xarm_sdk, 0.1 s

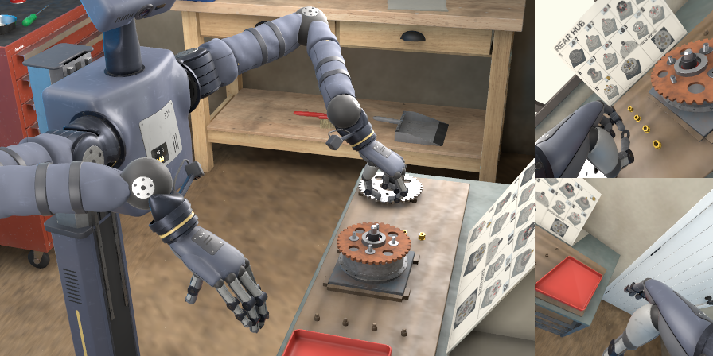R 469 -396 1106, 0 0 -100, 100 0 0, 96, tips 15 -12 123, 21 106 124, 4 106 125, -13 107 122, -28 104 102. L 517 255 941, 0 0 -100, -100 3 0, 6, tips 18 -32 106, 18 -61 108, 7 -44 65, -10 -42 57, -22 -41 53. Base. Camera 939 -1207 1826, -38 79 -48, 91 42 -4
right.set_servo_cartesian([468.5, -396.2, 1105.9, -180.0, -0.1, 90.1])
right.set_gripper_position(850)
right.move_thumb(14.9, -12.0, 123.1)
right.move_index(21.1, 105.6, 124.2)
right.move_middle(3.9, 106.3, 125.3)
right.move_ring(-12.6, 106.7, 121.6)
right.move_little(-28.2, 104.4, 102.2)
left.set_servo_cartesian([516.9, 254.9, 940.8, -179.7, 0.3, -91.9])
left.set_gripper_position(49)
left.move_thumb(17.6, -31.8, 106.5)
left.move_index(18.2, -60.6, 108.3)
left.move_middle(6.7, -44.1, 65.0)
left.move_ring(-10.2, -42.4, 57.5)
left.move_little(-22.0, -41.3, 52.5)
base.move(0.0, 0.0, 0.0)

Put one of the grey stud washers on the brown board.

right.set_servo_cartesian([468.5, -396.4, 1105.6, -179.9, -0.1, 90.0])
left.set_servo_cartesian([511.7, 282.1, 909.5, -179.7, 0.4, -91.8])
left.set_gripper_position(16)
left.move_thumb(16.9, -33.7, 104.7)
left.move_index(19.0, -56.0, 106.0)
left.move_middle(6.7, -44.1, 65.1)
left.move_ring(-10.4, -42.4, 57.4)
left.move_little(-21.6, -41.3, 52.6)
base.move(0.0, -0.1, 0.0)
